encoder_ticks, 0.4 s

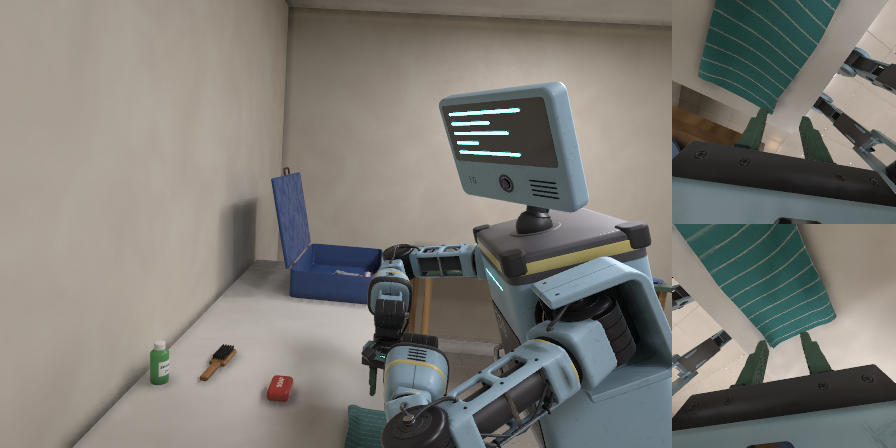R joints 97 32 -101 121 -108 82 17, 355 -107 65, -1 -2 -100, 96 -28 -1, 45. L joints 80 33 -88 131 63 -95 26, 295 100 64, 0 0 -100, -94 -33 0, 45. Torso joints 462. Base. Camera 374 1017 662, 11 -98 -16, -99 -12 6
3150,2417,903,3420,824,2977,2242,45,2963,2426,1047,3539,2759,969,2339,45,462,0,0,2048

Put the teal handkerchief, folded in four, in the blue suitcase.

3158,2388,935,3330,861,2985,2350,45,2948,2410,1082,3529,2760,944,2491,45,462,0,0,2048
